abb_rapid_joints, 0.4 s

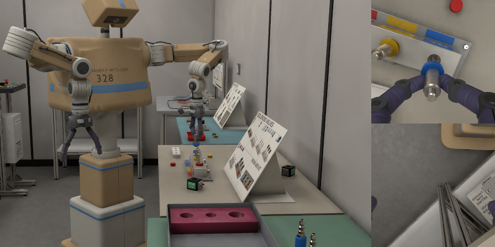R joints 110 47 -124 129 -67 -2 78, 298 -303 1017, 1 0 -100, 0 100 0, 126, tips 0 -74 146, 0 74 147. L joints 100 48 -119 131 -69 -10 150, 275 300 984, 0 0 -100, -94 34 0, 11, tips 0 13 145, 0 -14 146. Torso joints 631. Base. Camera 1664 -1132 1426, -70 69 -19, 70 71 1
T_ROB_R: MoveAbsJ [109.9,46.7,-123.7,129.0,-66.9,-1.7,78.1], vmax, fine, tool0;
T_ROB_R: g_MoveTo 126.1;
T_ROB_R: Set_thumb [0.0,-74.4,146.1];
T_ROB_R: Set_index [0.0,73.7,146.7];
T_ROB_L: MoveAbsJ [99.6,48.1,-119.2,131.2,-68.9,-9.9,150.0], vmax, fine, tool0;
T_ROB_L: g_MoveTo 10.9;
T_ROB_L: Set_thumb [0.0,13.1,145.3];
T_ROB_L: Set_index [0.0,-14.4,145.9];
Set_torso [630.8];
Set_base [0.0,0.0,0.0];

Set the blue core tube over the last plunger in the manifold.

T_ROB_L: MoveAbsJ [98.5,48.5,-119.1,131.3,-68.8,-11.3,155.8], vmax, fine, tool0;
T_ROB_L: g_MoveTo 0.2;
T_ROB_L: Set_thumb [0.0,-7.2,135.7];
T_ROB_L: Set_index [0.0,15.5,129.6];
